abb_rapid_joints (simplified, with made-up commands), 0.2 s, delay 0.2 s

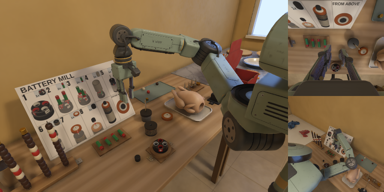R joints 43 107 -69 105 -68 104 -112, 656 103 171, 0 1 -100, 1 -100 -1, 28. Torso joints 579. Base. Camera 153 421 510, 67 -55 -50, -65 -75 -5
MoveAbsJ [42.9,106.8,-69.2,105.3,-67.5,104.2,-112.0], v10, fine, tool0;
g_MoveTo 28.3;
Set_torso [578.9];
Set_base [0.0,0.0,0.0];

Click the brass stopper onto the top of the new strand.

MoveAbsJ [51.0,104.4,-74.3,101.6,-72.5,101.7,-125.9], v300, fine, tool0;
Set_base [0.1,0.0,0.0];
